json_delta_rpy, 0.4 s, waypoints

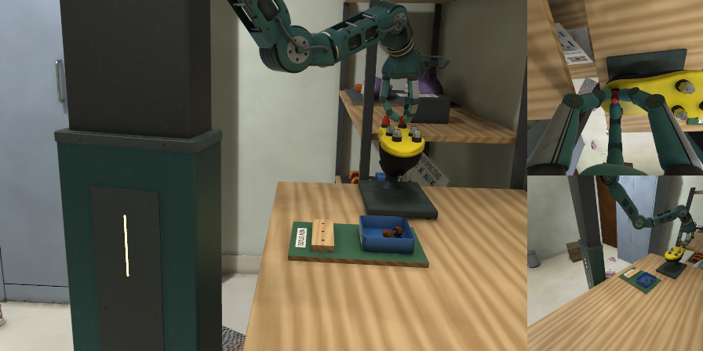R 487 -368 1015, 7 -7 -99, -91 40 -9, 14, tips 0 -16 153, 12 7 152, -14 8 152. Base. Camera -880 -432 1207, 93 28 -25, 29 -96 1

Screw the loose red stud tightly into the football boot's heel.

{"arm": {"position": {"x": -0.4, "y": -0.9, "z": -0.8}, "rotation": {"roll": -1.9, "pitch": 4.8, "yaw": 50.4}, "grip": 0.13, "thumb": {"thumb_x": 0.0, "thumb_y": -2.8, "thumb_z": 0.0}, "index": {"index_x": 2.4, "index_y": 1.7, "index_z": 0.0}, "middle": {"middle_x": -1.5, "middle_y": 0.9, "middle_z": 0.0}}, "base": {"forward": 0.1, "left": 0.0, "turn_left": 0.0}}
